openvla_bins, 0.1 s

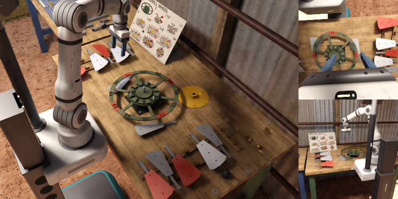R -156 -250 1462, -12 77 63, -59 -57 58, 78. Base. Camera 1202, 2 -68 -73

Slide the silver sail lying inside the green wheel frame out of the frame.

135 129 150 119 118 129 88 128 128 128
